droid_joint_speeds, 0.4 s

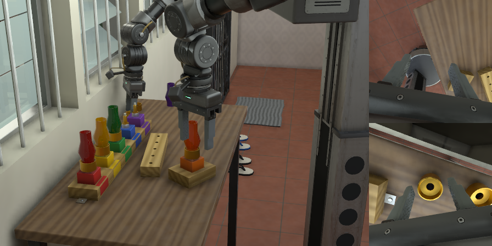R joints 62 37 -107 63 -44 -7 105, 537 -384 833, 11 2 -99, 19 -98 0, 60. L joints 88 55 -115 118 -67 -13 7, 408 369 1031, 0 0 -100, 60 -80 0, 67. Torso joints 944. Base. Camera 579 1465 1511, -12 -92 -37, -99 13 -1

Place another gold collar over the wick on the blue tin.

[-0.06, -0.06, 0.00, -0.13, 0.05, 0.04, -0.05, 0.64, 0.00, 0.00, 0.00, 0.00, 0.00, 0.00, 0.00, 0.39, 0.000, 0.000, 0.000, 0.000]
